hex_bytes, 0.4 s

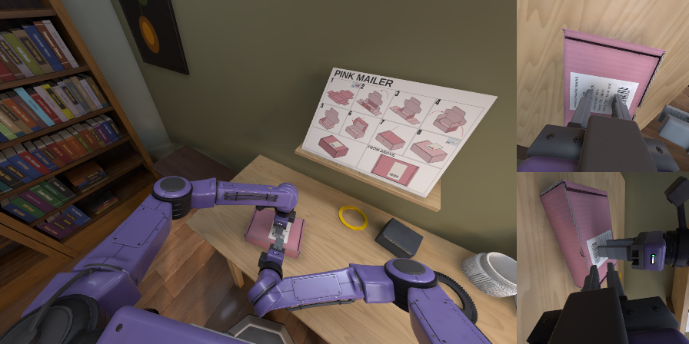R 74 643 263, 27 51 82, 16 -86 48, 17. L 92 680 354, 0 100 0, -31 0 -95, 37. Base. Camera 767, 0 71 70, 100 0 0

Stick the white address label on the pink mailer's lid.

48B8F6842B597FC7EFB877FE8EF6FD80080080099D800800800
